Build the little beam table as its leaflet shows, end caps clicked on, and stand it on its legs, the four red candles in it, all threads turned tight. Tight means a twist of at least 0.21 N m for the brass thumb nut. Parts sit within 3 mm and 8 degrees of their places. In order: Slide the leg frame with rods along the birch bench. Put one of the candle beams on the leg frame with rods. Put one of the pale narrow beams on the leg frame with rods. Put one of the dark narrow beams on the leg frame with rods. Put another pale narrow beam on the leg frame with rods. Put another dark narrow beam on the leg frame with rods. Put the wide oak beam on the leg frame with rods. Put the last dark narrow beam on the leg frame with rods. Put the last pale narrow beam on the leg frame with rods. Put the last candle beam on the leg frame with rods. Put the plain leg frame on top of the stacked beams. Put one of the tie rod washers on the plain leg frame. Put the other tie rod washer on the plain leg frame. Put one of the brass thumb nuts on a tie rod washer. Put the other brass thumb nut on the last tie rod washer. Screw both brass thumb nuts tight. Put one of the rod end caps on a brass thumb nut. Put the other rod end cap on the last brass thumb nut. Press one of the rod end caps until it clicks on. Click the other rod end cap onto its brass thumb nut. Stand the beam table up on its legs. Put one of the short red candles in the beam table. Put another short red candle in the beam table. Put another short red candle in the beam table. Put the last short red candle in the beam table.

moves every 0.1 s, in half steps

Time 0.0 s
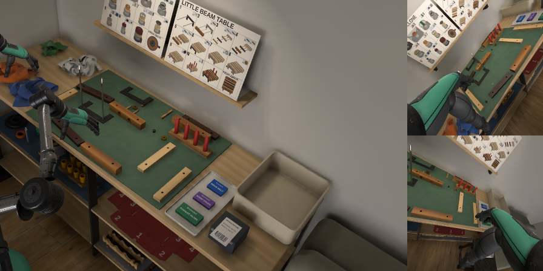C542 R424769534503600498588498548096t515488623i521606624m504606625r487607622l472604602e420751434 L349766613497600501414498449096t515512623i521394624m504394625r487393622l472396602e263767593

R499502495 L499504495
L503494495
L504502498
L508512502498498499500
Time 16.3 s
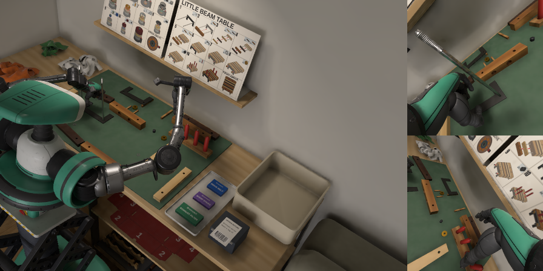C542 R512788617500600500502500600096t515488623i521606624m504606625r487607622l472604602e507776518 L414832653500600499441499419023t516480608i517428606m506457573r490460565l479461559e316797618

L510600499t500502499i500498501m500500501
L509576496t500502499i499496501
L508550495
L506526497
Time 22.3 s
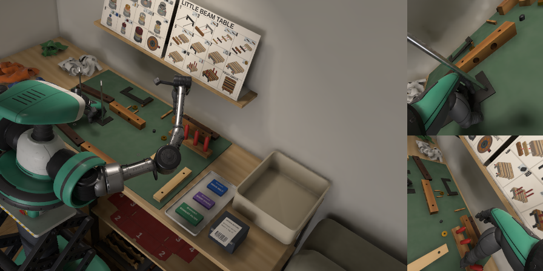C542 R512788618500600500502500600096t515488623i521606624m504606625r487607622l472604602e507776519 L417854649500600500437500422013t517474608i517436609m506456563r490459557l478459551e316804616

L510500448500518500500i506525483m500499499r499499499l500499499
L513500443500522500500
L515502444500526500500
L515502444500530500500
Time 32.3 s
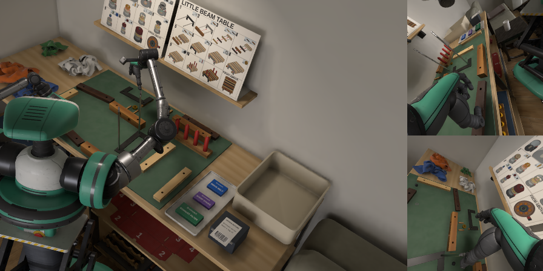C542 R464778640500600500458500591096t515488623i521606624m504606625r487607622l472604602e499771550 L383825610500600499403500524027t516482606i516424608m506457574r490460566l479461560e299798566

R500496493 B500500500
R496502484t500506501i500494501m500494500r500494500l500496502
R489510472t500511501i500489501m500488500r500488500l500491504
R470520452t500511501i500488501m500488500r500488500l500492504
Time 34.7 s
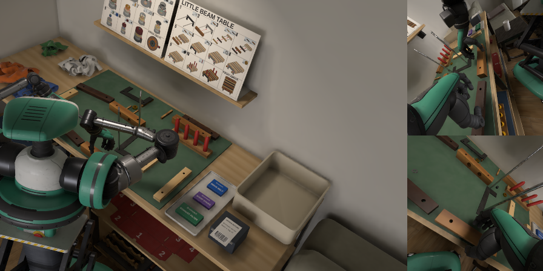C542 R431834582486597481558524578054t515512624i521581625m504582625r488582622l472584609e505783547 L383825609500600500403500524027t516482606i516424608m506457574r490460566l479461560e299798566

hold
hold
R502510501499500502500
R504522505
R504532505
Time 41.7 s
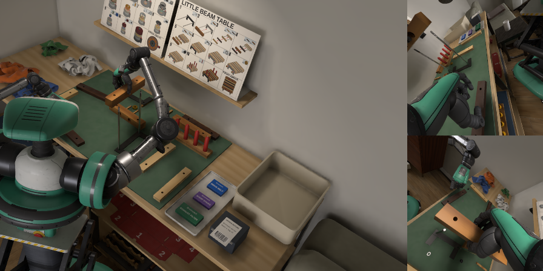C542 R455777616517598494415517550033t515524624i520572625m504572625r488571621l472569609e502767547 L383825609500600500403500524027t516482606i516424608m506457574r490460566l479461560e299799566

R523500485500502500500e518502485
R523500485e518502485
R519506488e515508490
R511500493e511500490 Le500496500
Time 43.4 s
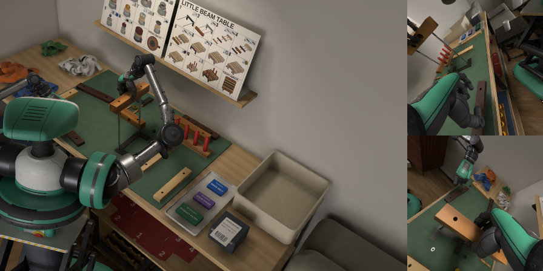C542 R460782614516598494415517550033t515524624i520572625m504572625r488571621l472569609e507770543 L383825609500600500403500524027t516482606i516424608m506457574r490460566l479461560e299798566

R498522499
R501528498501500498500
R501524498
R499516497
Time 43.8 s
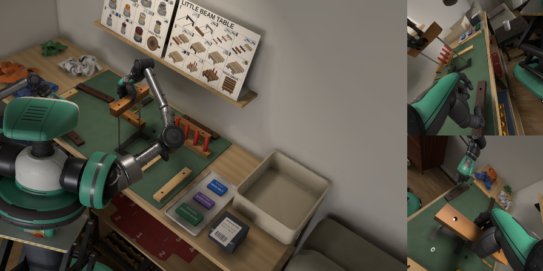C542 R460787614517598494415518550033t515524624i520572625m504572625r488571621l472569609e509773542 L383825609500600500403500524027t516482606i516424608m506457574r490460566l479461560e299798566

hold
R498508499500500500500t500529491m500491497
hold
Rt501530490i501482495
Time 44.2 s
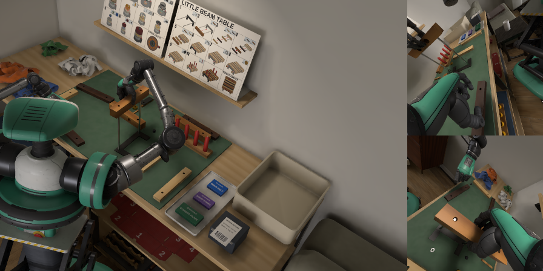C542 R460788614517598495415518550033t514524624i520572625m504572624r488571621l472569609e509774542 L383825609500600500403500524027t516482606i516424608m506457574r490460566l479461560e299799566

hold
R499496497t501529491
R499502497
R501512498
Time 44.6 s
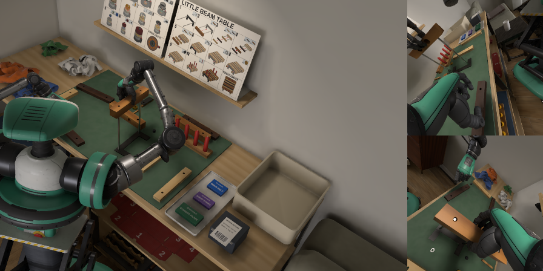C542 R460789614517598495415517550033t515523624i522571625m504572624r488571621l472569609e509774542 L383825609500600500403500524027t516482606i516424608m506457574r490460566l479461560e299798566

R501520498
R501530498
R499540497t501528491i499483496
R499548497e512516488
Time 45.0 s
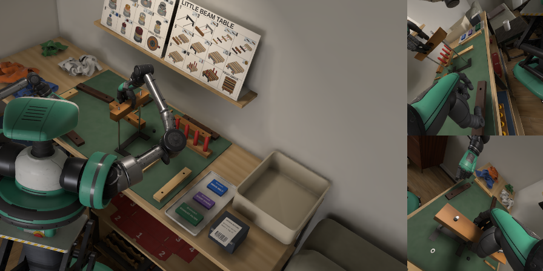C542 R460795614517598495416517551033t515524624i522572625m504572624r488571621l472569609e511777541 L383825609500600500403500524027t516482606i516424608m506457574r490460566l479461560e299798566

R499550497
R501550498
R501552498t501527492m500492497
R500552500
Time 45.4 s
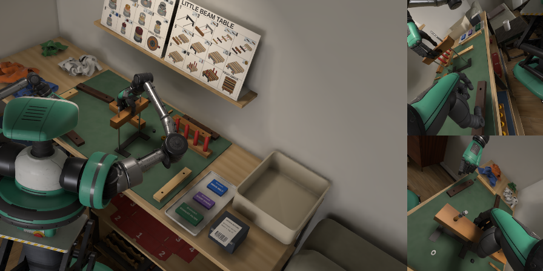C542 R460805614517598495415518550033t515524624i521572625m504572624r488571621l472569609e513781539 L383825609500600500403500524027t516482606i516424608m506457574r490460566l479461560e299798566

R500552500
R501550498t501526492i499484496r500497500
R501550498
R500552500
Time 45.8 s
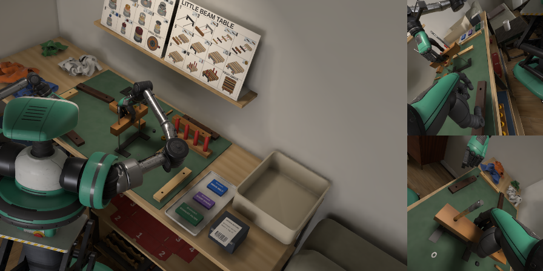C542 R460816614517598495415517550033t515523624i521572625m504572624r488571622l472569609e514785537 L383825609500600500403500524027t516482606i516424608m506457574r490460566l479461560e299798566

R500552500r500496499e507514492
R500552500e505514491
R501552498e505516491
R499550497t502527492
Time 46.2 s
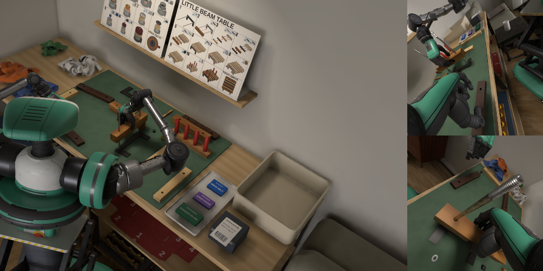C542 R460826614517598495415518550033t515523624i521571625m504571624r488571622l472569609e515788536 L383825609500600500403500524027t516482606i516424608m506457574r490460566l479461560e299798566

R499554497
R500552500
R500550500
R498544499
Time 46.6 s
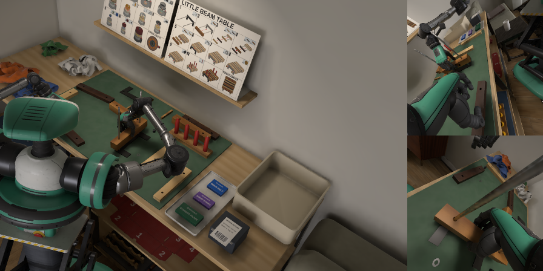C542 R460838614517598495415518550033t515523624i521571625m504571624r488571621l472569609e515793535 L383825609500600500403500524027t516482606i516424608m506457574r490460566l479461560e299798566

R499536497
R501540498t501529491m501494499
R503536499
R503526499t501516496i500492498m500497499r500499500
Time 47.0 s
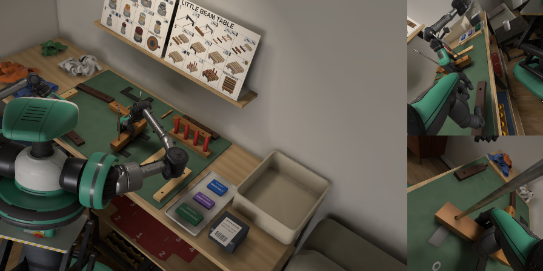C542 R460842614517598496415517550033t515523624i521570625m504570623r488570621l472569609e515795534 L383825609500600500403500524027t516482606i516424608m506457574r490460566l479461560e299798566

R501518498t501500500i500499500m499500500r500500501
Rt500499500i500501500m499501500r500501500l500501500
Rt500498500i500502500m500501500r500502500l500502500
Rt500497500i500504500m500503500r500503499l500503500
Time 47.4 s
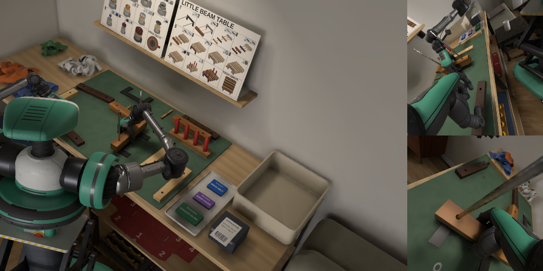C542 R460845614517598495415518550035t515521624i521571625m504571623r488571621l472570609e515795534 L383825609500600500403500524027t516482606i516424608m506457574r490460566l479461560e299798566

Rt500497500i500504500m500503500r500503500l500504500
Rt500492500i500508500m500509501r500508500l500510500
hold
Rm500505501r500506500l500508500
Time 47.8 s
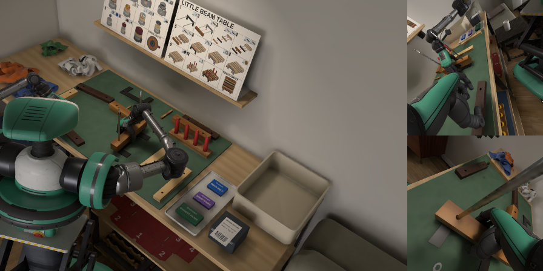C542 R460844614517598495415518550049t515515624i521578625m504579624r488578621l472579609e515795534 L383825609500600500403500524027t516482606i516424608m506457574r490460566l479461560e299798566

Rt500498500m500501501
hold
hold
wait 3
R501496498501500503500
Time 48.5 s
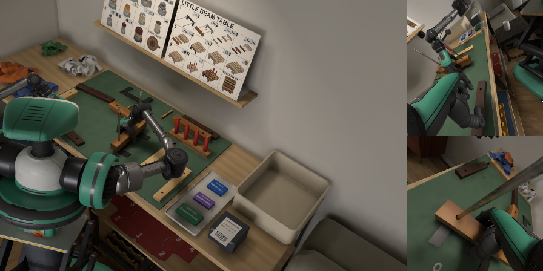C542 R460844614517598495415518550052t514513624i521580625m504580625r488580621l472583609e515795534 L383825609500600500403500524027t516482606i516424608m506457574r490460566l479461560e299798566

R501494498502500504500
R501488498505502508500
R502484497507502511500
R503480495510502515500
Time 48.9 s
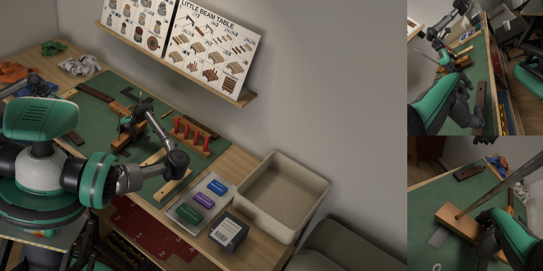C542 R460842614511599498415510552052t514513624i521580625m504580625r488580621l472583609e516795532 L383825609500600500403500524027t516482606i516424608m506457574r490460566l479461560e299798566

R503480495510500515500
R504478498510502515500
R504480498509502512500
R501486498506502510500
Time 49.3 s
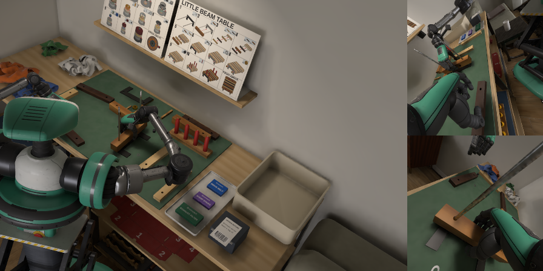C542 R460838613502600505415499553052t514513624i521580625m504580625r488580621l472583609e519796527 L383825609500600500403500524027t516482606i516424608m506457574r490460566l479461560e299798566

R501492498503500506500
R501496498502500504500
hold
hold
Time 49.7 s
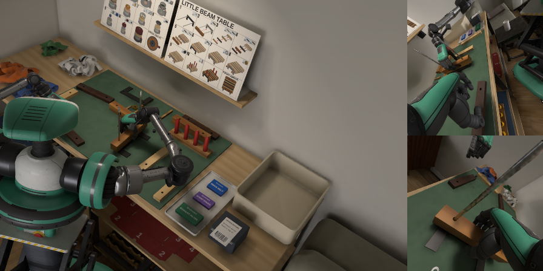C542 R460837613500600506415496553052t514513624i521580625m504580625r488580621l472583609e520796526 L383825609500600500403500524027t516482606i516424608m506457574r490460566l479461560e299798566

Rt501504500i500498500m500497500r500497500l500498500
Rt501509500i500492500m500492500r500492500l500492500
Rt500513500i500488500m500488500r500488500l500489500
Rt500503500i500499500m500499500r500495500l500494500
Rt501514497i500494499m500498499r500497500l500497500
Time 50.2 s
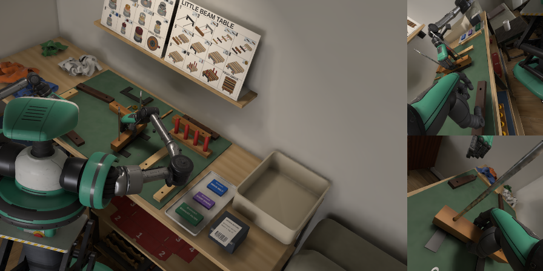C542 R460837613499600506415496553036t515521625i521572625m504572626r488572622l472573609e520796526 L383825609500600500403500524027t516482606i516424608m506457574r490460566l479461560e299798566

Rt503528491i500487497m501495498r500496499
Rt504539485i500480495m501490497r500494499
Rt504536486
R497498501498500499500t504538484i499478493m500487496r500493498l500495500
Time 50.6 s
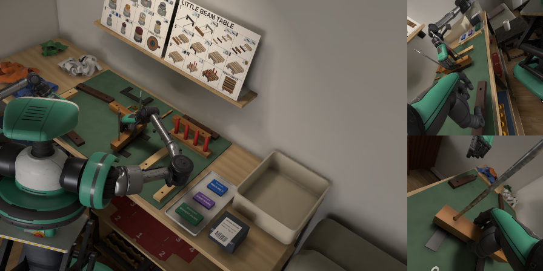C542 R460837613500600506415496553032t516525624i521572625m504573625r487572622l472573609e520796526 L383825609500600500403500524027t516482606i516424608m506457574r490460566l479461560e299798566

R499498502496500500500
R499496502495500501500t503536486i499479494m500488497l501498500e498492508
R500496500495500501500t503534487i499481495r501495499l501498499
R499496502495502501500t502532488i500482495m501490497
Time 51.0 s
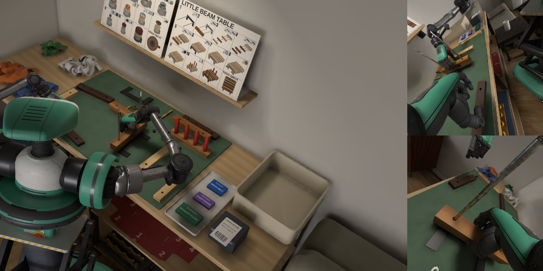C542 R460837613499600503415498552032t516524624i521571625m504571625r487571621l473571609e519795527 L383825609500600500403500524027t516482606i516424608m506457574r490460566l479461560e299798566

R501496503494502499500t502529490i500484496m500491498r501496500l500499500
R501496503494502499500t501527491i500485497m500492498r500497500
R502496501496500500500t501525492i499486497m500493498
Rt500524493i499487497r500496499
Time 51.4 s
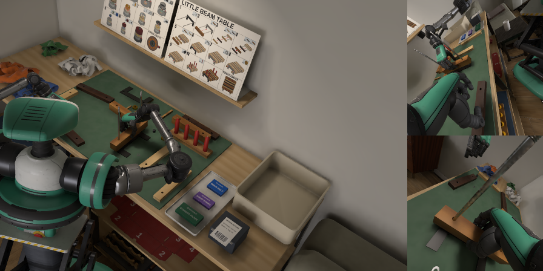C542 R460837614500600499415500553032t516524624i521572625m504572625r488571622l473571609e518795529 L383825609500600500403500524027t516482606i516424608m506457574r490460566l479461560e299798566

Rt500522493
R500498500t500521494i500488497
Rm500494498
Rt500523493i500487497m500493498
Rt500525492
R499500497t500526492i500486496m501493498
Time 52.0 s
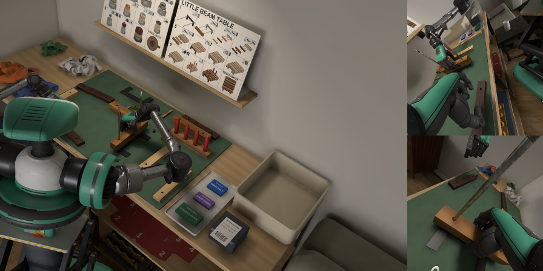C542 R460837614499600499415500553033t516524624i521571625m503571625r488571621l473571609e518795529 L383825609500600500403500524027t516482606i516424608m506457574r490460566l479461560e299798566

R499504497t500527491
R499512497i500485496m501492498
R498520499
R499530497501500498500t500528491
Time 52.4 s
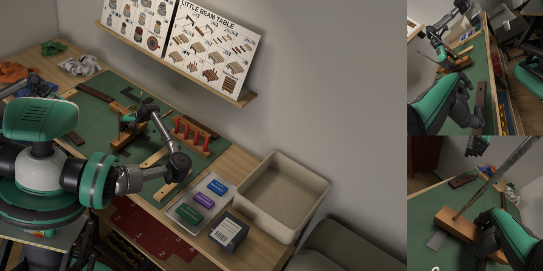C542 R460838614499600500415499553032t516524624i521571625m504571625r488571621l473571609e518795529 L383825609500600500403500524027t516482606i516424608m506457574r490460566l479461560e299798566

R499538497
R501540498t501529490l500498500
R500534500
R500526500t501515496i499492498m500496499r500498500l500499500
